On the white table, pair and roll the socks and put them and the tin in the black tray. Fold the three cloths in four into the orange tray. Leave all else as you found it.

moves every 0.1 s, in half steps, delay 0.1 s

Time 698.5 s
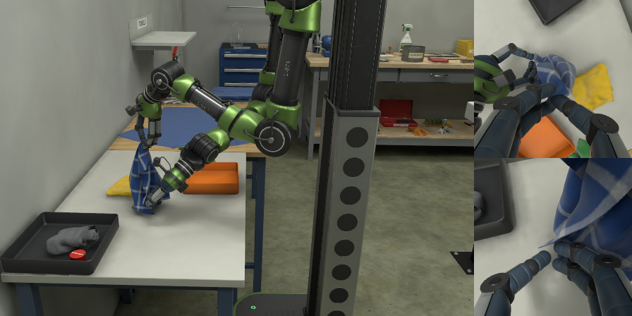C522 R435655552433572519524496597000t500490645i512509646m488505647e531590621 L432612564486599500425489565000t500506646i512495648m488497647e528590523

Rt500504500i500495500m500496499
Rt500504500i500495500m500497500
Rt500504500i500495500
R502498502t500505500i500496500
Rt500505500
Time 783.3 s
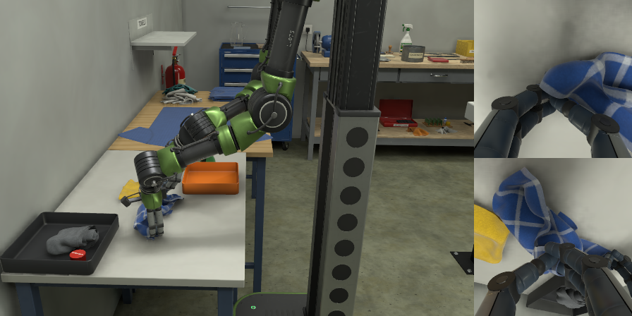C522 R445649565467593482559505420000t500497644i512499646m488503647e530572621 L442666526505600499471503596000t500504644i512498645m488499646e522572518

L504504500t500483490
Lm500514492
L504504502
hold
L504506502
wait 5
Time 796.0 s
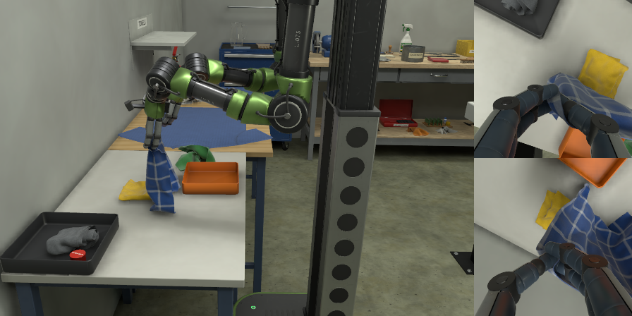C522 R438607608462593498556521420000t500497644i512499646m488503647e545572634 L436607555482598500470494595000t500506645i512498646m488493647e534573520

R498476520 L500474520
R500484512 L502486512500504502500
hold
R502496502 L502496502
hold
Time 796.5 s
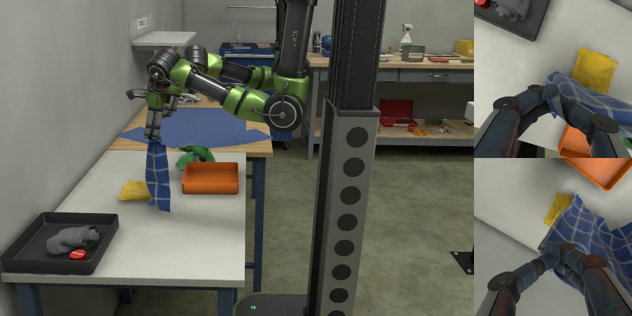C522 R438602612463593500556523420000t500497644i512499646m488503647e545572633 L436602560479598500475494597000t500506645i512498646m488493647e532573521

hold
hold
hold
L502498498
hold
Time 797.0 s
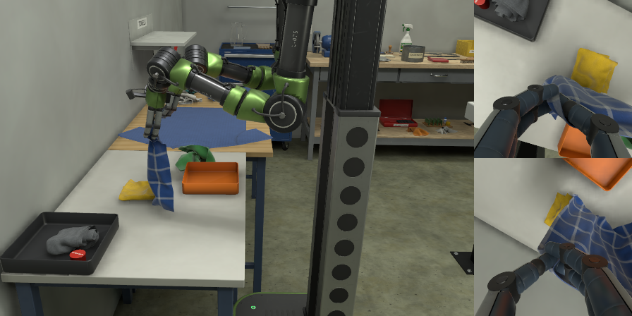C522 R438602612463593500556523420000t500497644i512499646m488503647e545572633 L436602560479598500475494597000t500506645i512498646m488493647e532573521

hold
hold
hold
hold
hold
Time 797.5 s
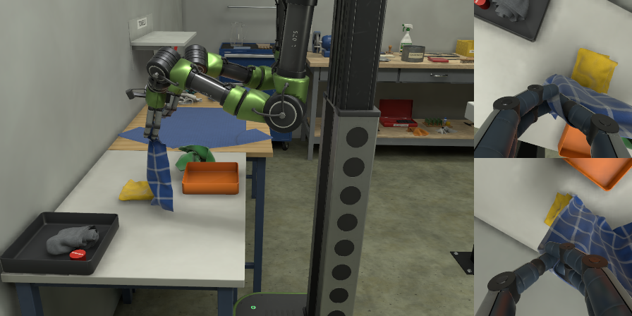C522 R438602612463593500556523420000t500497644i512499646m488503647e545572633 L436602559479598500475494597000t500506645i512498646m488493647e532573521

hold
hold
hold
hold
hold
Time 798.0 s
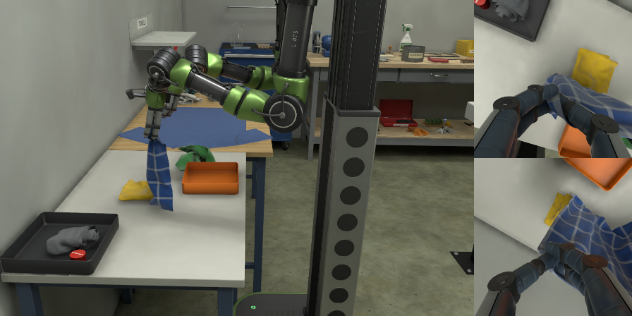C522 R438602612463593500556523420000t500497644i512499646m488503647e545572633 L436602559479598500475494597000t500506645i512498646m488493647e532573521

hold
hold
hold
hold
hold
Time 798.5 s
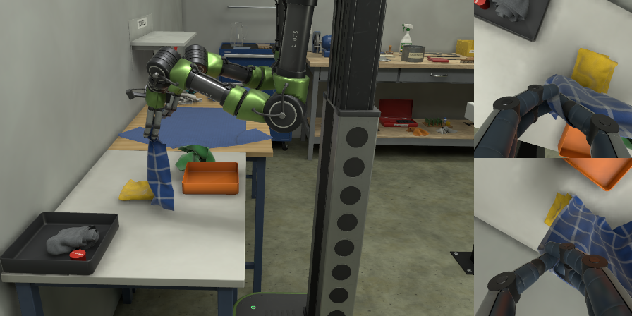C522 R438602612463593500556523420000t500497644i512499646m488503647e545572633 L436602559479598500475494597000t500506645i512498646m488493647e532573521

L502498500500502500500
R502498500 L502498498498504502500
L502498498496512504500
R502496500 L502496498494520506500
R502494500 L502496498490530508500
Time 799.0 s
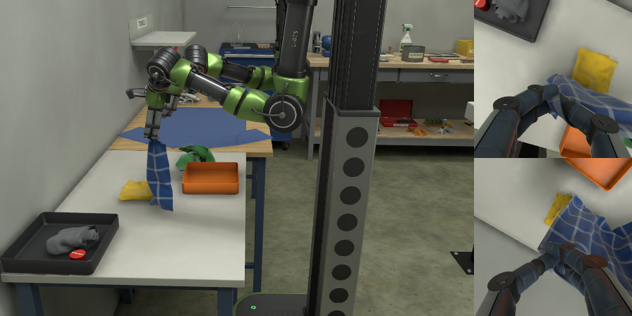C522 R438602612463593500556523420000t500497644i512499646m488503647e545572633 L436602559478598500477495597000t500506645i512498646m488493647e532573521

R502494502 L502494498488536510500
R502494502 L502494498486538512500
R502494502 L502494498486540512500
R500494500 L502494496486540512500
R500494500 L502494496486540510500
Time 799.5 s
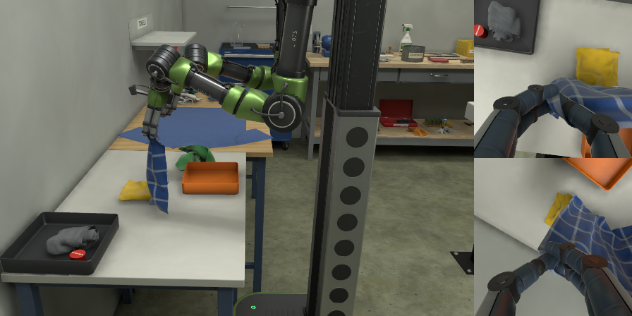C522 R437601613463593500556523421000t500497644i512499646m488504647e545572633 L436601559471596498502503600000t500506645i512498646m488493647e532573521

R500494502 L502494496486540510500
R502494502 L504494496486540512500
R502494502 L504494496486542512500
R502494502 L504494494486540510500
R502494504 L502496494488536510500
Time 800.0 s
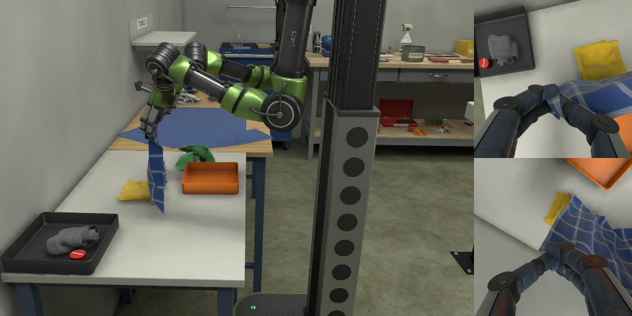C522 R437600612463593500556523421000t500497644i512499646m488504647e545573633 L436600559462592498530514594000t500506645i512498646m488493647e531573521

R500494504 L502496494490532508500
L504498494492522506500
L504498494494514502500
hold
hold
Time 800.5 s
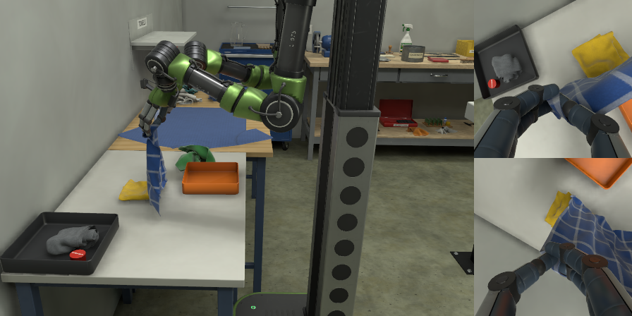C522 R437599612463593500557523421000t500497644i512499646m488505648e544573633 L435599558456590500548523585000t500506645i512499646m488493647e530573522

L504500494500502500500
Rt500517490
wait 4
L504502496
R500500506 L502502496
R496500506500504500500 L498504498
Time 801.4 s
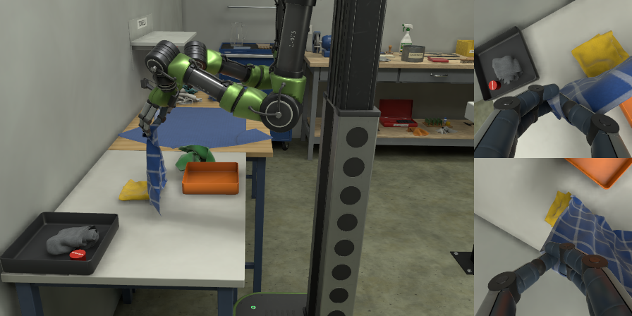C522 R437599612463593500557523421000t500497644i512499646m488506648e544573633 L435599558456590501549523584000t500506645i512499646m488493647e530572522

R490502506 L494506502
R484506504 L486510504498502500500
R476510504 L480514502496506500500
R468516505 L470520500496510500500
R462520505 L464526499494512498500
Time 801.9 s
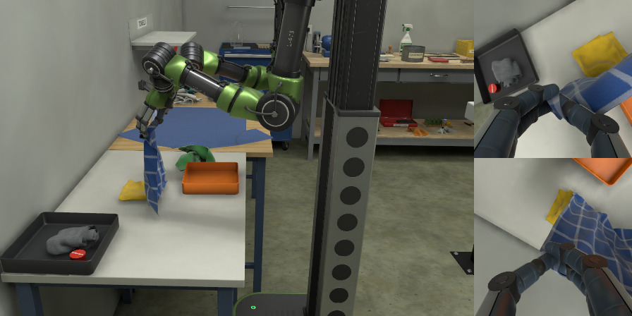C522 R434600612463593500556523420000t500497644i512499646m488505648e542573632 L432601560456590500550524583000t500506645i512498646m488493647e528572522

R458524505 L460530499494512498500
R456526505 L458532497494512500500
R456532505 L456536497494512500500
R454536505 L456542497494512500500
R454540507 L456544497496510500500
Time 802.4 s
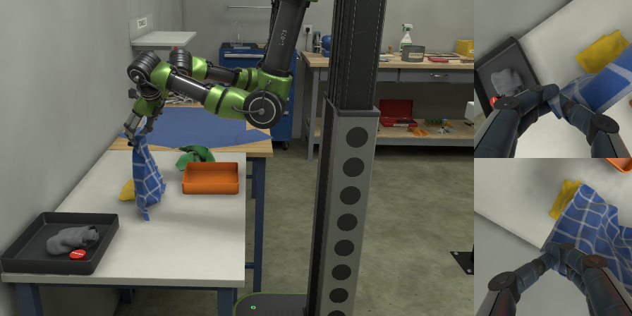C522 R425606613463593500556522420000t500497644i512499646m488505648e536573629 L423607560456590501557527577000t500506645i512499646m488493647e520571524

R454540507 L456546497496510500500
R454540507 L456546495496508500500
R454542507 L456546495496508500500
R454542507 L458548495496506500500
R454542507502502502500 L458546495496506500500
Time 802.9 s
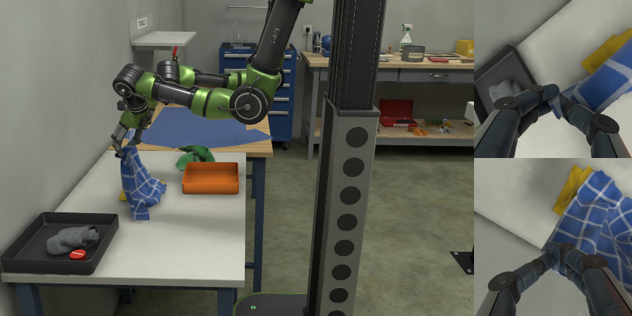C522 R413616613463593500556522420000t500497644i512499646m488506648e526572626 L412618560456590501562529573000t500506645i512499646m488493647e509568527

R456542507 L458546495
R456542507 L458546493498504500500
R456542507 L458544493498504500500
R458542509 L460544493498504500500
R460538507 L464540493
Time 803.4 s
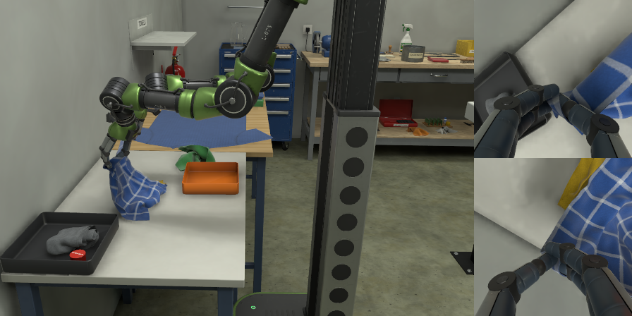C522 R404625613462593501555523420000t500497644i512499646m488506648e517570624 L402627561457590500564530571000t500506645i512499646m488493647e499565528

R464536507 L466538495
R468530507 L472532494
R472524508 L476528494
R482518508 L484520492
R488510506 L490514492
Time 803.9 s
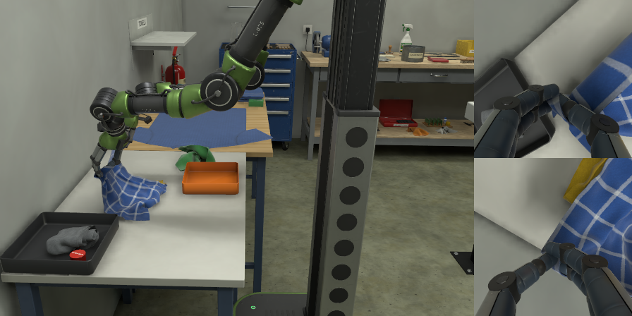C522 R397632613462593501556523420000t500497643i512499646m488506648e510568622 L395634561456590500564531570000t500506645i512499646m488493647e491560530

hold
hold
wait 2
R502500508 L506502494
R506500506 L508502494
R512502506 L516504496500500500500
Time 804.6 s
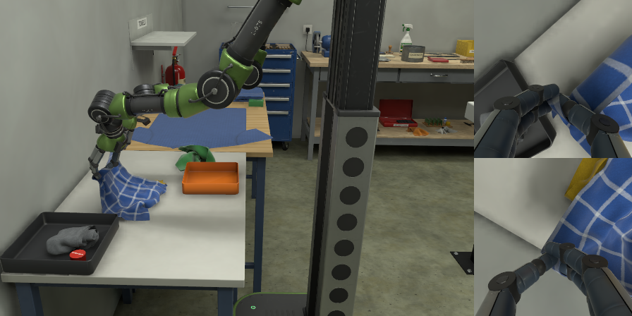C522 R396633613462593501555523420000t500497643i512499646m488506648e509568622 L395635561456590500564531570000t500506645i512499646m488493647e490560530

R522504504 L524504496502498500500
R528508504 L532508497502496500500
R534510501500500498500 L536510497502496500500
R538516501498500496500 L538518497502496498500
R540522501498500494500 L540524497502498494500
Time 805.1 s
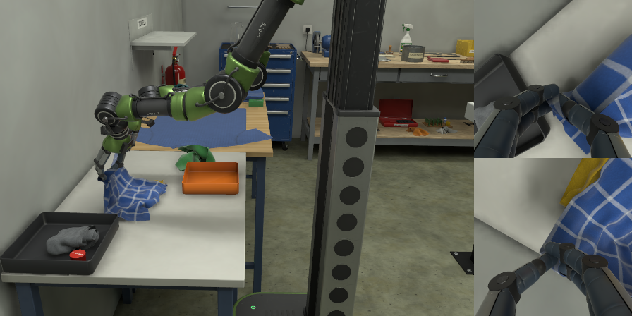C522 R401634613463593501556523420000t500497644i512499646m488506648e512569622 L399636561456590501562530572000t500506645i512499646m488493647e495562529

R542528501500502492500 L542530497500500492500
R542532501500502492500 L544532497500500492500
R542534501500500492500 L546536495500500490500
R542534501500500492500 L544534495500500490500
R542534501500500492500 L544536495500500490500
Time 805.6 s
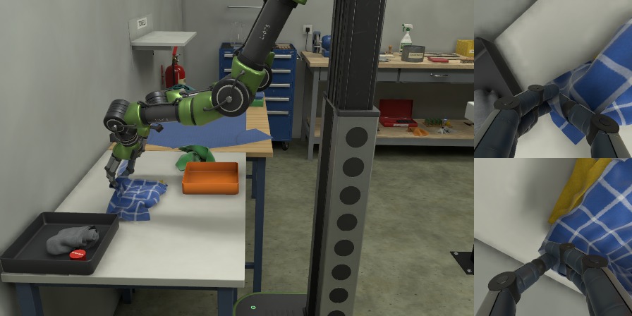C522 R409641613468595500557520420000t500497644i512499646m488505648e517570623 L408643561461592501564526573000t500506645i512498646m488493647e500565529

R542536501500500492500 L542536495500500490500
R542536501500500492500 L542536495500500490500
R540536501500502494500 L540536495500500492500
R538534501500502494500 L540536495500500494500
R538534501 L540536493500500496500
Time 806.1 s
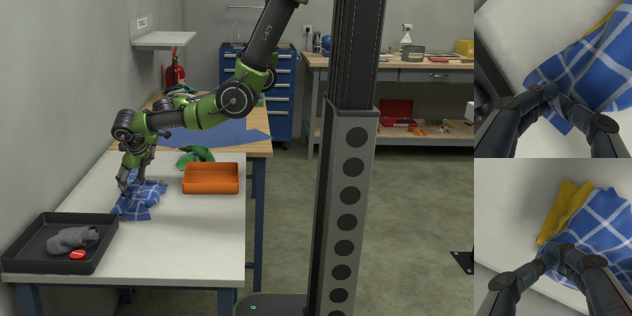C522 R418648613473596500558517420000t500497644i512499646m488505648e521571624 L416650561467594501565522573000t500506645i512498646m488493647e502566528

R538534501 L542536493
R538532501 L540534495
R536530501 L538532495
R534528501 L536530495
R532526501 L532526495
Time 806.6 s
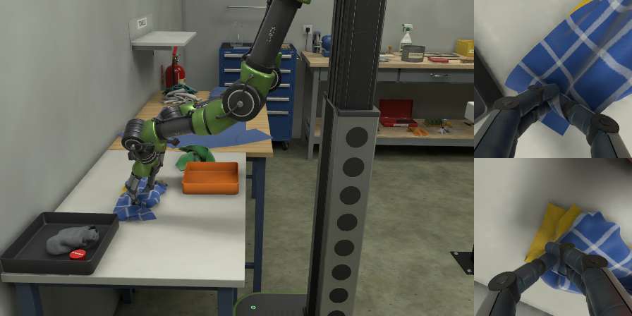C522 R425655612474597500558516420000t500497644i512499646m488505648e525572625 L423657561468595501565521573000t500506645i512498646m488493647e507567527

R528522502 L530522496
R520516502 L524516496
R514510502 L516510496
hold
hold
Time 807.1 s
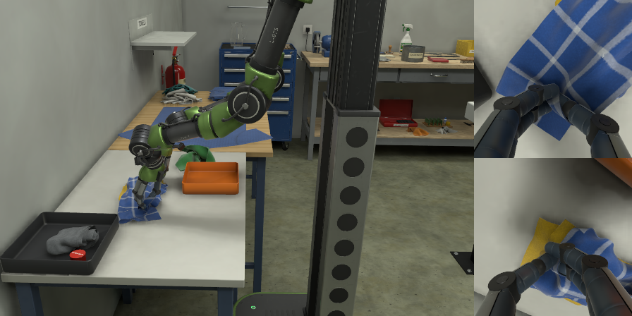C522 R429659612474597500558516420000t500497644i512499646m488505648e527572626 L428661561468595501565521573000t500506645i512498646m488493647e510568527

hold
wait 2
R504500504
R506500504 L504500498
R512502504 L506502502
R520504502 L506502504
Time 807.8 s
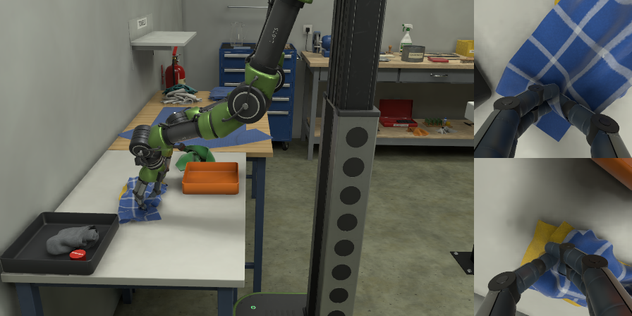C522 R430659612474597500558516420000t500497644i512499646m488505648e528572626 L428661561468595501565521573000t500506645i512498646m488493647e510569527

R524508502 L506500504
R526510502 L506500504
R524512502 L506500504
R522510502
R516508502
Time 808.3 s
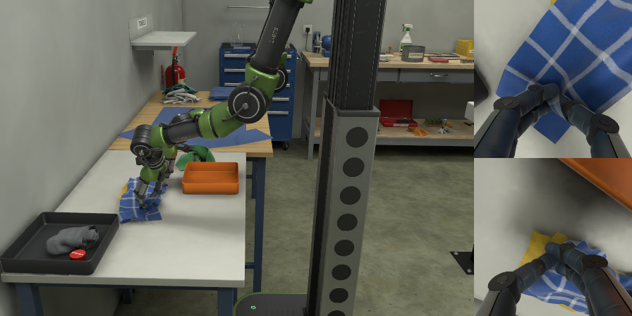C522 R434661612474597501558516420000t500497644i512499646m488504647e531572627 L428661562469595501565521573000t500506645i512498646m488493647e510569527

hold
L502498500
hold
hold
R502500502t500514492i500488493m500484492 L500498498t500482490i500510494m500514493
R500500504t500502497i500501497m500496496 L498500496t500497496i500497498m500501497
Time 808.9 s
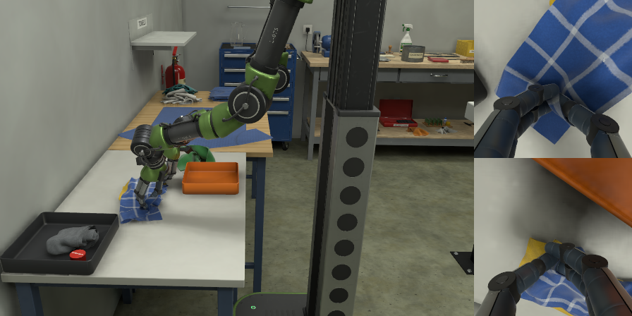C522 R435662613474597501558516420000t500497644i512499646m488504647e532572627 L428661562469595501565521573000t500506645i512498646m488493647e510569527

R498500506t500487501i500516500m500511499 L496500492t500514500i500482501m500487500
R496498506t500482502m500513499 L494498492t500518500m500482500
R498498508t500480503i500516501m500516500 L494496490t500522501i500476502m500481501
R500498510t500489501i500511501m500510500 L494496492t500512501i500487501m500489501
R504498510t500497500m500505500 L494494492i500493500m500496500
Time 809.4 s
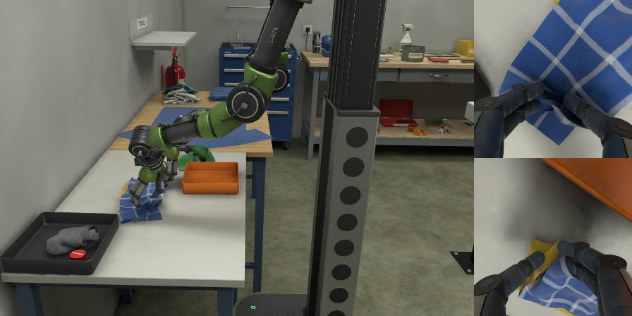C522 R435662614474597501558516420020t500479645i512515646m488518646e532572627 L427661560469595501565521573030t500524645i512478646m488477646e509568527

R506496512t500501500 L494494496t500500501i500499500
R510494512 L494490498t500499500
R512490514 L494488502
R514488514 L494484506
R516484514 L494480510
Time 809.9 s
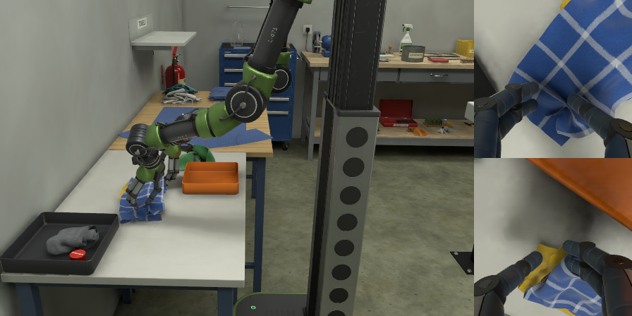C522 R436661617474597501558516420024t500479645i512520647m488520646e534573628 L426660560469595501565521573034t500526645i512475646m488475646e508568527

R516476514 L494474512
R514470514 L496470514
R510460510 L498462516
R508454508 L500458514
R506448506 L502454510
